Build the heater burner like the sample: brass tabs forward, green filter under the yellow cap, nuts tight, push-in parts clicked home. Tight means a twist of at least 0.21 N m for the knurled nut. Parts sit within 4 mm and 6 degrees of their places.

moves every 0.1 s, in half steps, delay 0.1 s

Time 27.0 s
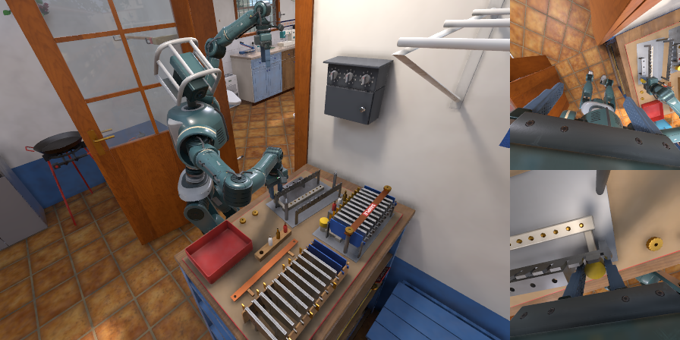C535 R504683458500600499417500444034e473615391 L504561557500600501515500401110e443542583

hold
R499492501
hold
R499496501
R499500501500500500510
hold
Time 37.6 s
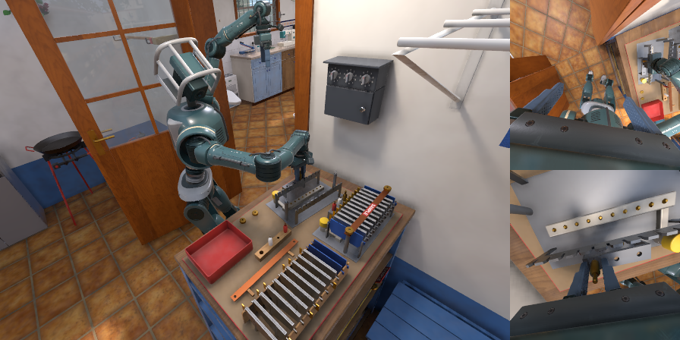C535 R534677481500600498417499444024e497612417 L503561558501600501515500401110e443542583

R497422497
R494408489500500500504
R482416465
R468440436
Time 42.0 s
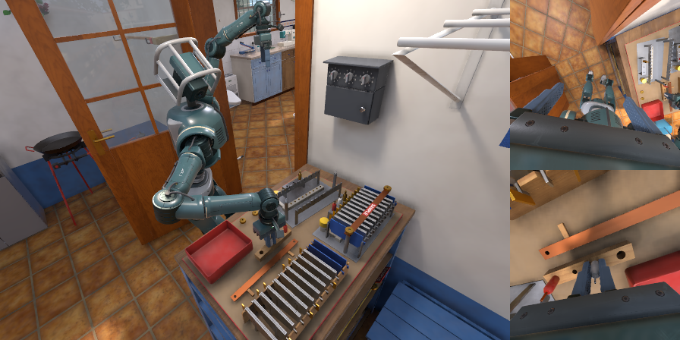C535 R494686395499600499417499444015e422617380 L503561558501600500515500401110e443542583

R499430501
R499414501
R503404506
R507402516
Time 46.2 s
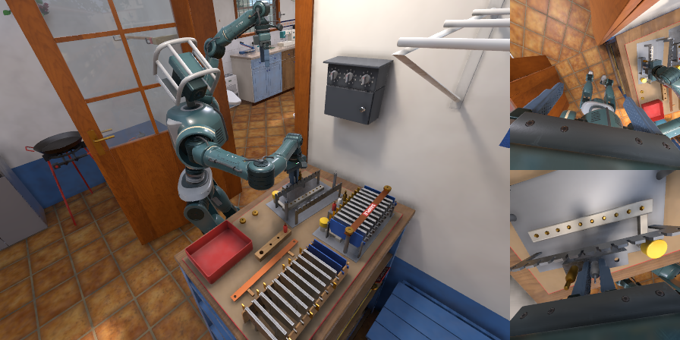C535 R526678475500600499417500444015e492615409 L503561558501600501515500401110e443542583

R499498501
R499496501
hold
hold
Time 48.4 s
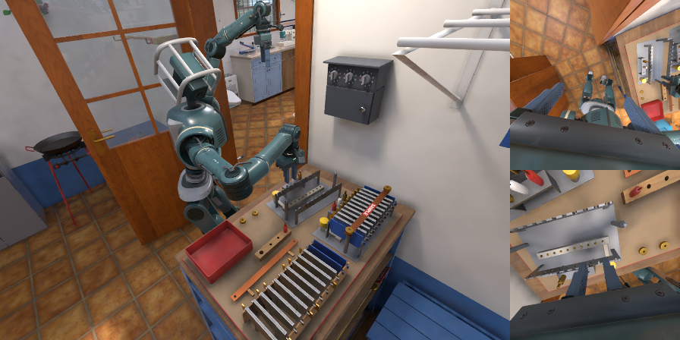C535 R518657444500600500417500444028e468610389 L503561558500600500515500401110e443542583

R472518398
R472520398
R474524399
R475536409
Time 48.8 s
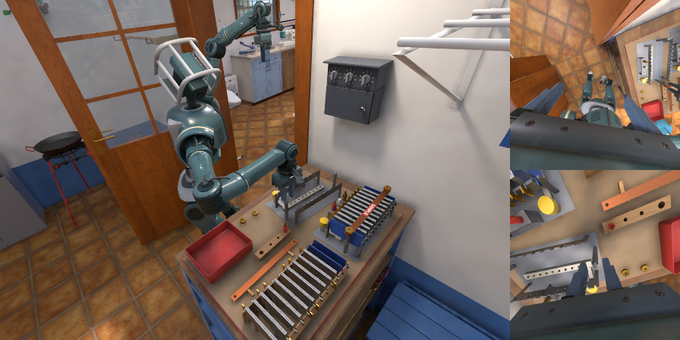C535 R513661422500600500418500443028e449613381 L503561558500600500515500401110e443542583

R479544422
R488544450500500500500
R494538477
R499522493
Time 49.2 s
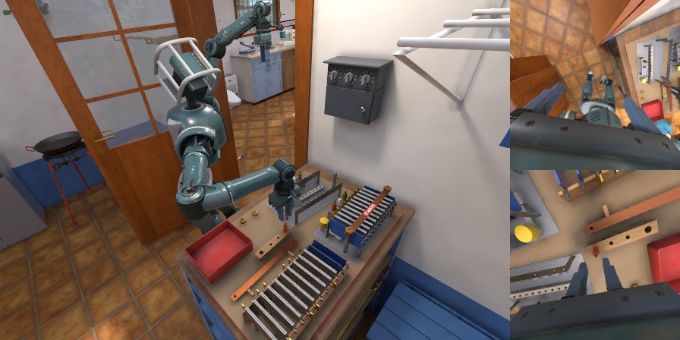C535 R510670410500600500418500443028e441614380 L503561557501600500515500401110e443542583

hold
hold
R500524500499502501500
R500548500
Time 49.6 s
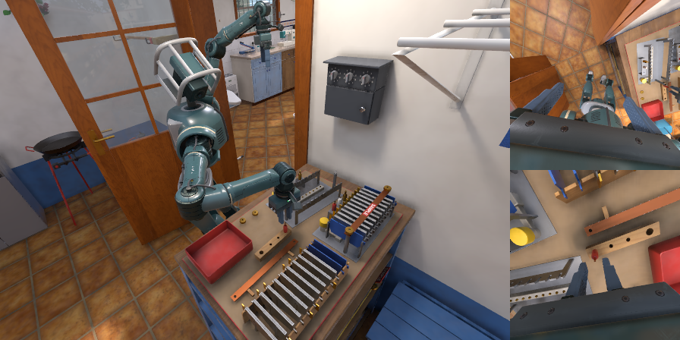C535 R510672410500600500418500443028e441614380 L503561558501600500515500401110e443542583

R500560500
R500558500
R500544500
R500526500
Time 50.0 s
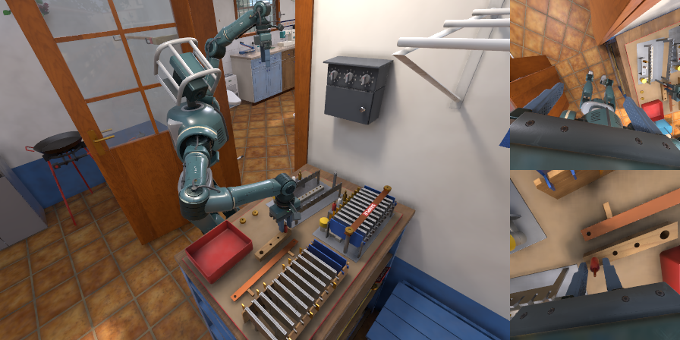C535 R510684410499600499417499444028e442614380 L503561558501600501515500401110e443542583

R500512500
hold
hold
R500498500500500500472
hold
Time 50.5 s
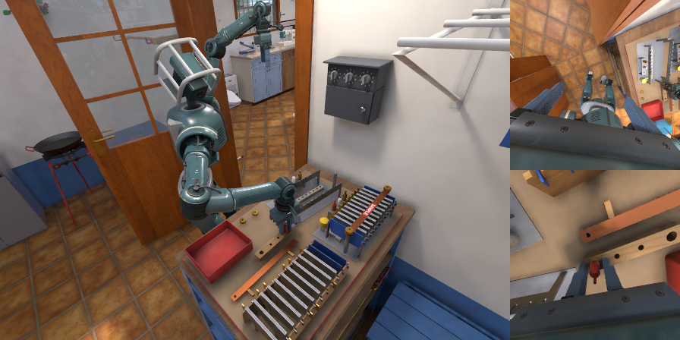C535 R510686410499600499417499444027e443614380 L503561558501600501515500401110e443542583

hold
hold
hold
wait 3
R500478500
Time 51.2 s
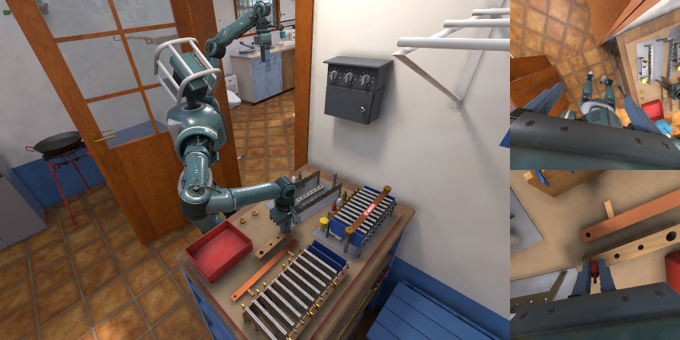C535 R510686410499600500417499444015e443614380 L503561558501600500515500401110e443542583

R499450501
R500424503
R501408507
R503404525
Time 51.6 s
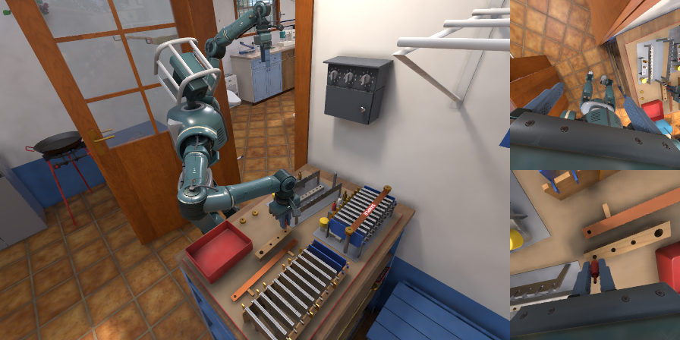C535 R510676410500600499417499444015e441614380 L503561558501600501515500401110e443542583

R505410545
R511430571
R515456589499500501500
R516480602e576484520 Le501500501
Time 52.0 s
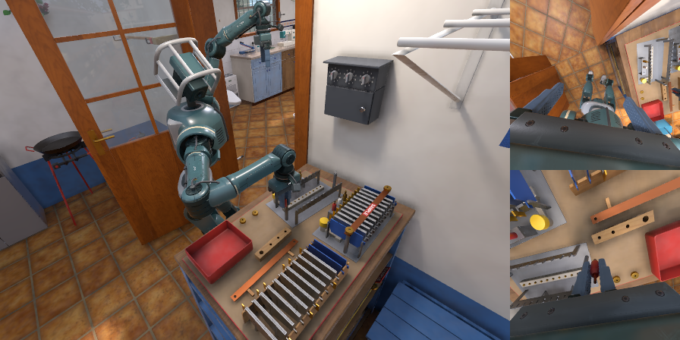C535 R511656422499600499417499444015e452613382 L503561558501600501515500401110e443542583

R516498605e576480526
R518504606e580482533
R518510606
R518518606
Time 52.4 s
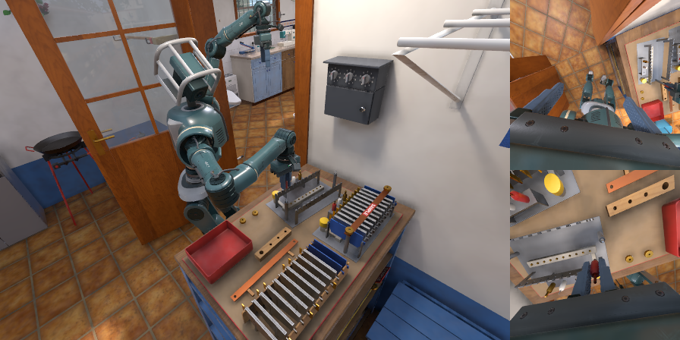C535 R515656445499600499417498444015e470609390 L503561558501600501515500401110e443543583

R515526600501498499500
R512544586
R512556567
R507554538
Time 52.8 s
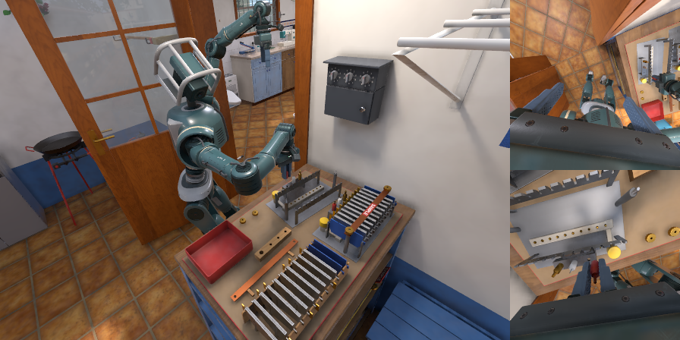C535 R517662464499600499418499443015e482609398 L503561558501600501515500401110e443543584

R501542516
R500524503
hold
hold
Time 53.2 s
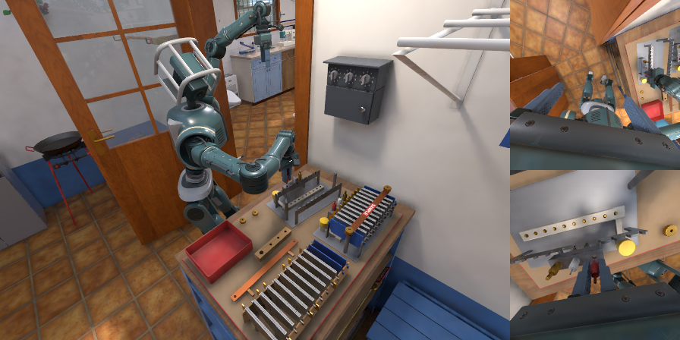C535 R518671470500600500418499443015e486613402 L503561557501600501515500401110e443543584

hold
R501508499
R503518497499502499500
R503520497e503500506
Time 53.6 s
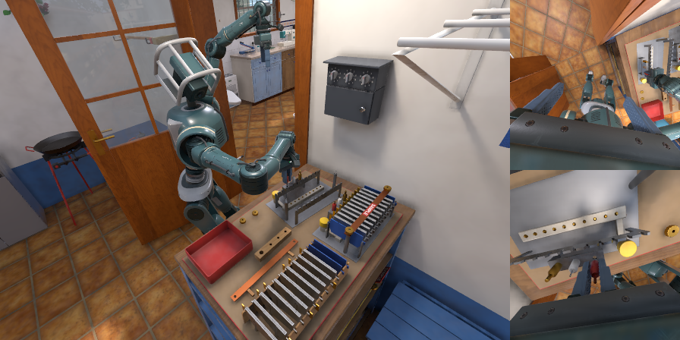C535 R518673469500600499417500444015e486613402 L503561558501600500515500401110e443543584

R501516499
R500510500
R500504500
hold
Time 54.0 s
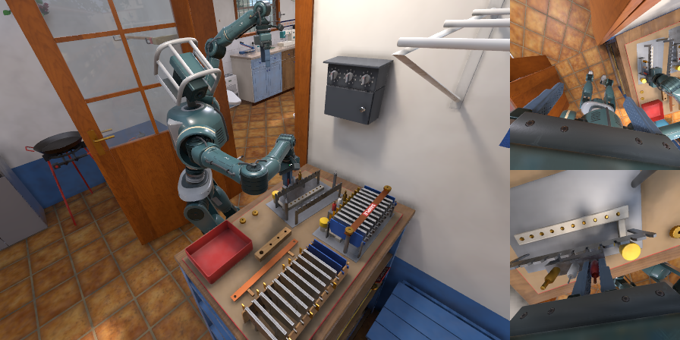C535 R518675469500600499417500444015e486613402 L503561558501600500515500401110e443543584

hold
R500512500
R500526500
R500532500
R500530500
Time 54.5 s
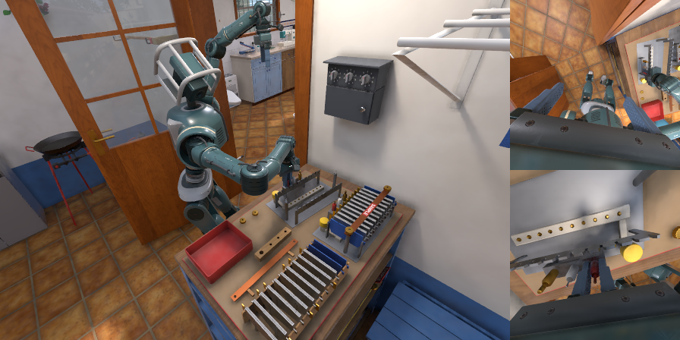C535 R518678469500600499417500444015e486614402 L503561558501600501515500401110e443542584

R501522499
R500512500
R500504500
R500496500
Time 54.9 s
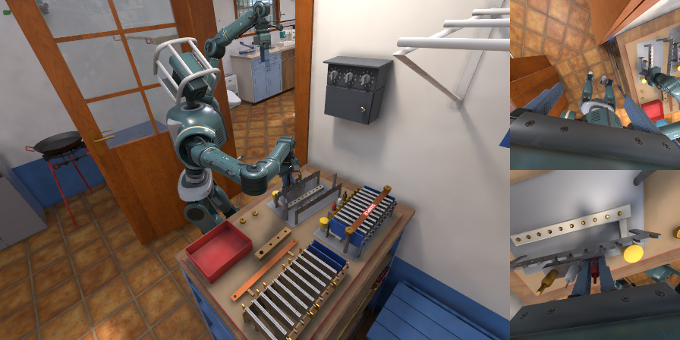C535 R518678469501600499417500444015e486615402 L503561558501600500515500401110e443543584

R500494500
hold
hold
R499498501
R497500503499500501510
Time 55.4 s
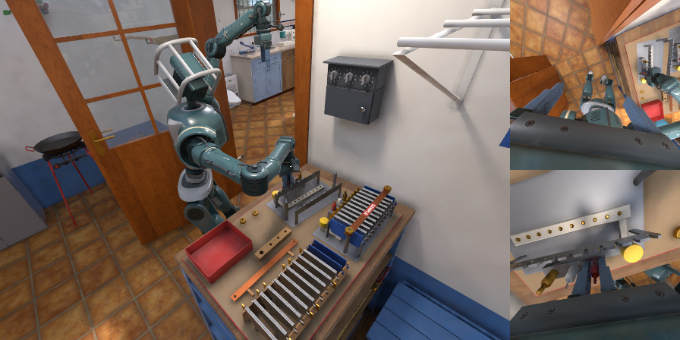C535 R518678469500600499417500444015e486615402 L503561557500600501515500401110e443543583

R496500501499500501509
hold
hold
hold
hold
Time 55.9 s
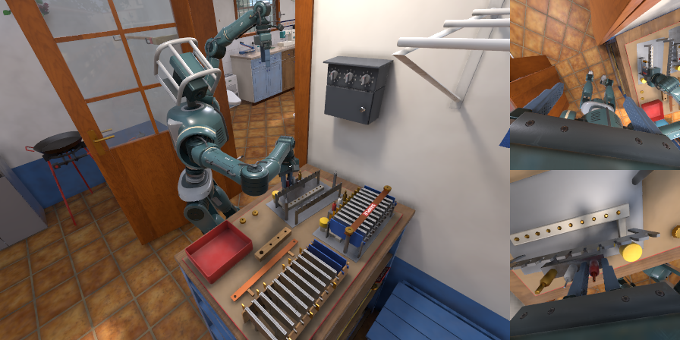C535 R518677469500600499417499444024e486615402 L503561558501600501515500401110e443543584

R500478500
R500452500
R500426497
R503412489500500500493
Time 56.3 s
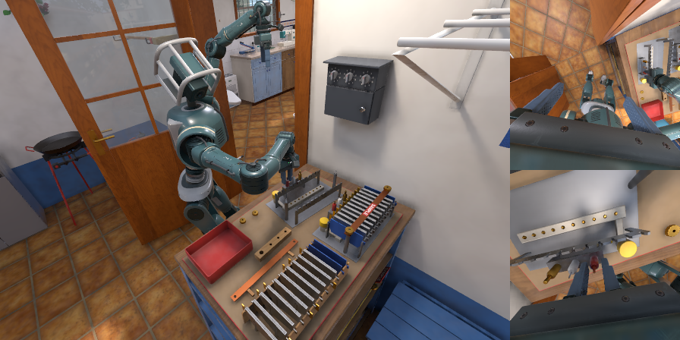C535 R518668469500600499417499444024e485611402 L503561558501600500515500401110e443543584

R510428456500498500500
R517456424501496501500e455486463
R523488404501496501500e445498456
R526508398500494500500e445508462 Le499498499
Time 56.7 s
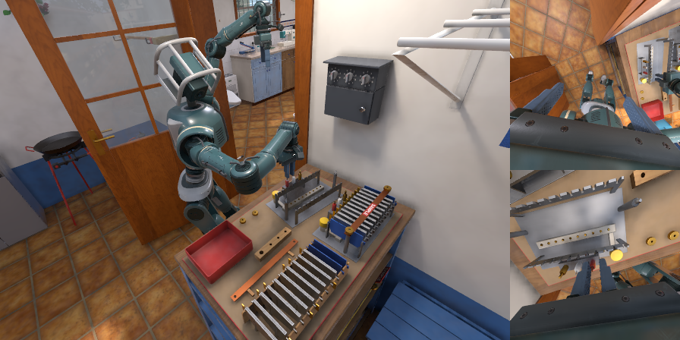C535 R522657455500600500418500442017e477608395 L503561557500600501515500401110e443542584

R526516395500494500500e446510466
R527516397500496500500
R527514397500496500500
R526516398500494500500
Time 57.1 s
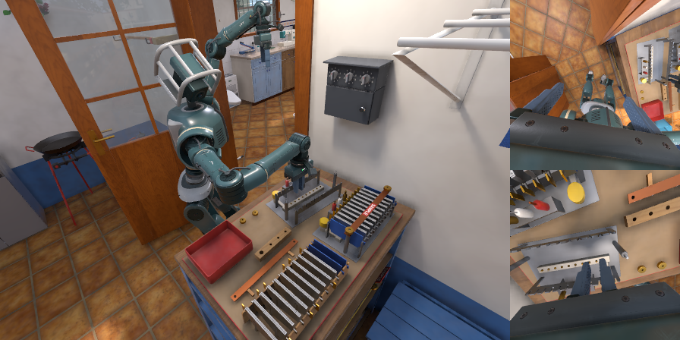C535 R528661432499600500421499439017e467611388 L503561558500600500515500401110e443543583

R527516397499494499500
R526516395499496499500
R526516395500496500500
R526516398500494500500
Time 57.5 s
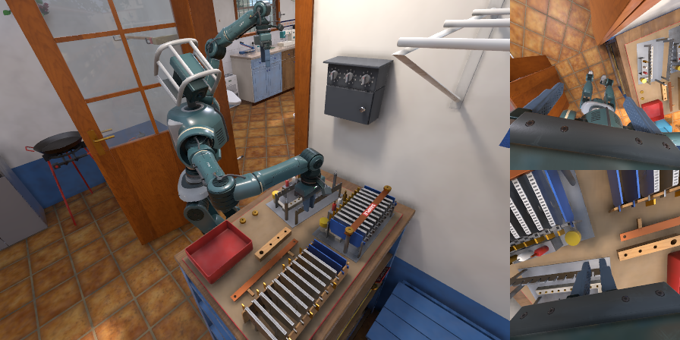C535 R533664412500600500423500437017e463612386 L503561558501600500515500401110e443543583

R526516398500494500500
R527514400500494497500e510496504
R526514404
R523514412499496499500
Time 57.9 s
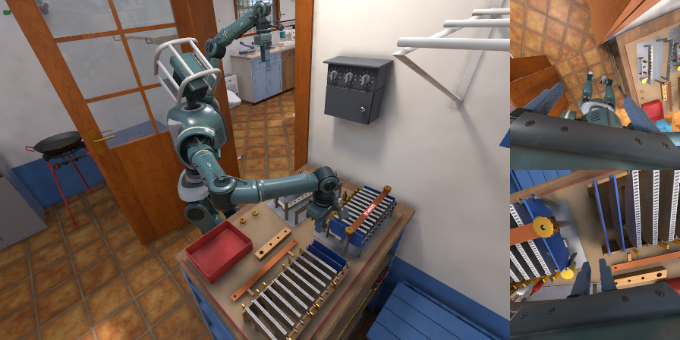C535 R540667387500600500425500433017e465612387 L503561557501600500515500401110e443542583

R519512434500496500500
R514506455
R507502479
R503500494
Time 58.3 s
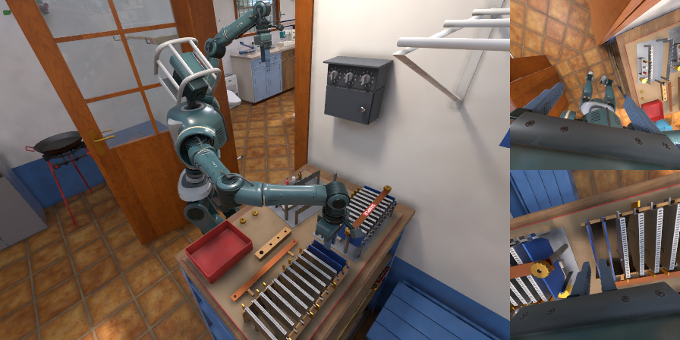C535 R543669376499600501427500432017e469613389 L503561558501600500515500401110e443542583

hold
hold
R500516500497498500500
R500532500496500501500
R500538500
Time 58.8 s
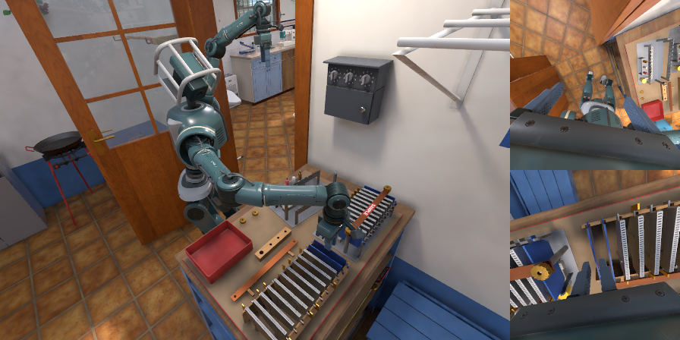C535 R543670376500600500427500432017e469613389 L503561558501600500515500401110e443542583

R500534500
R500524500
R500514500
R500506500
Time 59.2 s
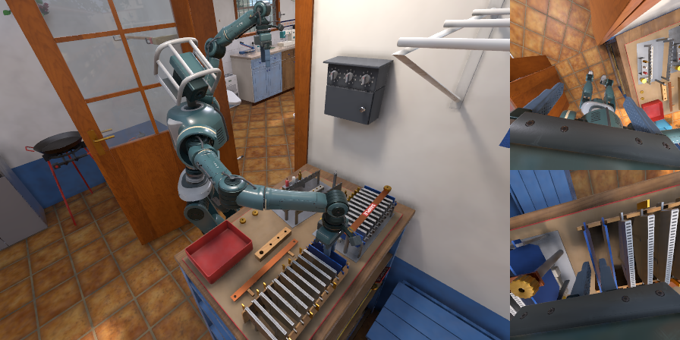C535 R543678376499600499427498432017e470615390 L503561558501600501515500401110e443542583

R500502500
hold
R500500500500500500483
hold
hold
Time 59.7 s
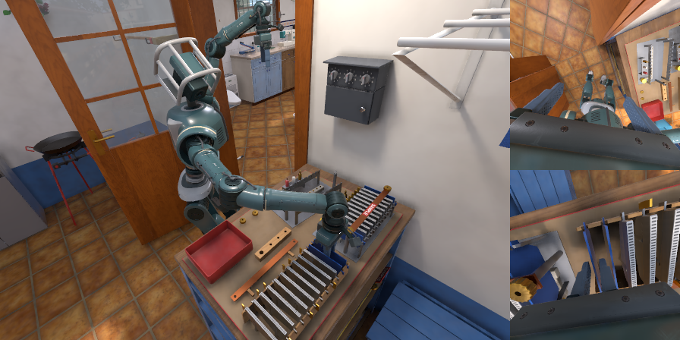C535 R543678376499600499427498432013e470615390 L503561558501600501515500401110e443542583

hold
hold
hold
R500478500
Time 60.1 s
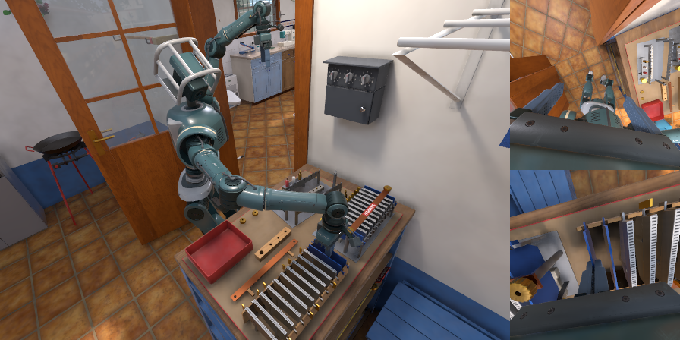C535 R543678376499600499427498432002e470615390 L503561558501600500515500401110e443542583

R500452500
R500426500
R501408504
R504402518
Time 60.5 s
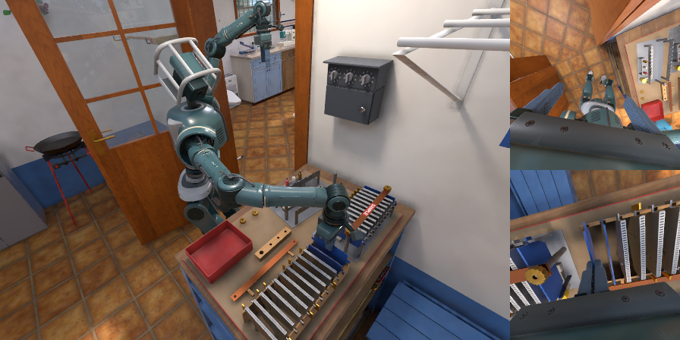C535 R543666376499600499427498432002e469612389 L503561558501600501515500401110e443542583

R508410537
R515434564500502500500e516474510
R522460585500504500500
R526484598500504500500
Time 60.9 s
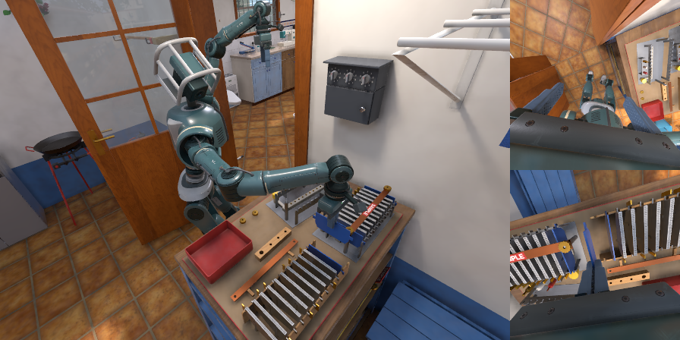C535 R545649387500600498426499433002e472607392 L503561558501600501515500401110e443542583

R526500601500504500500
R526506603501504501500
R526508603501504501500
R526508601500506500500
